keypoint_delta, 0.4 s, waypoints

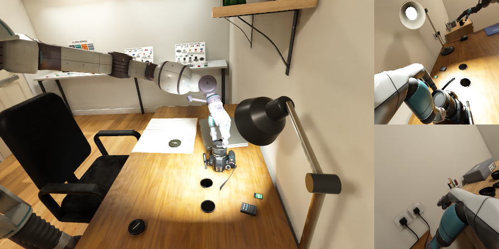R -95 431 -128, 83 35 43, 51 -17 -84, 119, tips 21 -14 152, 30 130 154, 6 130 155. L 101 479 721, -1 99 -11, -44 9 89, 35, tips 22 -19 153, 22 -93 155, 8 -55 79. Base. Camera 1348, -4 47 88, 100 9 0

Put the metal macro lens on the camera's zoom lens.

R500501499501500501501500501i500500500 L500502498536498488462500511t501490499i501509499m500500500 B500500500
